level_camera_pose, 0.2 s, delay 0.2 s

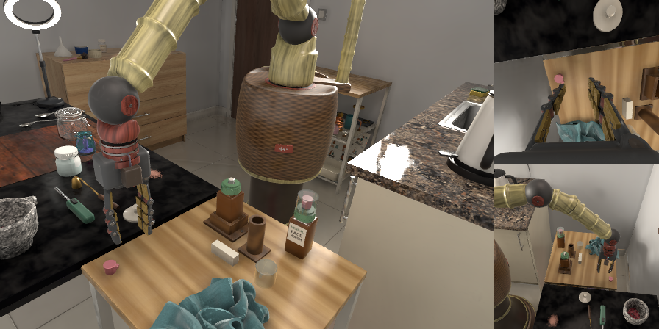R -212 457 551, 1 100 1, 74 -1 68, 50. Base. Camera 553, 3 46 89, 100 -8 0
R447614388501600501574499568050 B500500500

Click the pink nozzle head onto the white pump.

R437620381500600501511499599050
